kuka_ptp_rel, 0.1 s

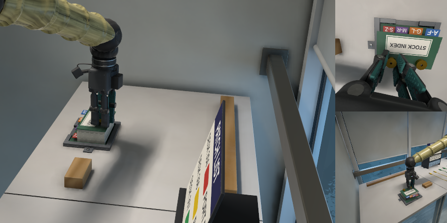R joints 137 40 50 126 -64 -67 86, 572 -138 75, 0 -1 -100, 32 95 -1, 22. Torso joints 447. Base. Camera 699 -1526 698, 3 92 -39, 100 -1 6

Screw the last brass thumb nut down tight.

PTP_REL {A1 1.40, A2 -1.04, A3 -1.79, A4 -0.03, A5 1.06, A6 1.44, A7 10.88}
GRIP(16.8)
